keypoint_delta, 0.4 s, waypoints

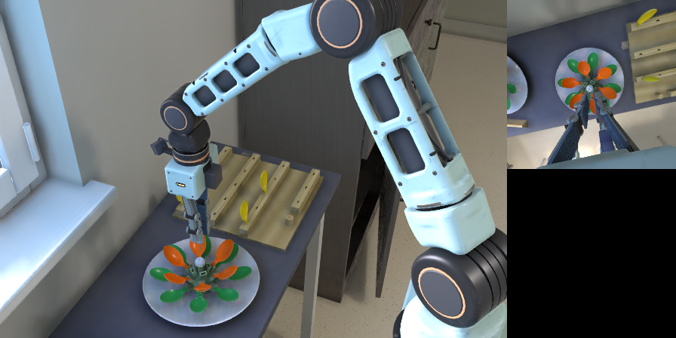R -109 812 829, 2 100 0, 37 0 93, 14. Base. Camera 968, 0 62 78, 100 0 0

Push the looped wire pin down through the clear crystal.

R497508497504500514493500487 B500500500
